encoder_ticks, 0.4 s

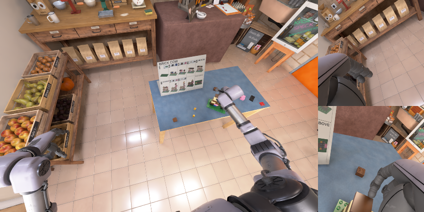R joints 0 47 88 16 -66 63, 455 -634 146, 5 3 -100, 55 -84 0, 15, tips 15 25 109, 22 65 110, 5 45 64, -12 42 58, -28 40 52. L joints 11 36 130 32 -97 22, 471 364 307, 0 0 -100, -100 0 0, 96, tips 15 12 123, 26 -105 124, 5 -106 125, -16 -106 122, -40 -102 103. Torso joints 528. Base. Head -23 62. Camera 219 -25 842, 43 -18 -88, -39 -92 0
2044,2586,3049,2233,1295,2768,15,15,25,109,22,65,110,5,45,64,-12,42,58,-28,40,52,2169,2454,3526,2411,943,2301,96,15,12,123,26,-105,124,5,-106,125,-16,-106,122,-40,-102,103,528,0,0,2048,1788,2754

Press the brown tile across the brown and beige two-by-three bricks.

2040,2582,2932,2243,1405,2744,0,16,28,107,23,60,108,5,45,64,-11,42,58,-27,39,52,2170,2450,3526,2407,940,2298,96,15,12,123,26,-105,124,5,-106,125,-16,-106,122,-40,-102,103,528,0,0,2048,1789,2754
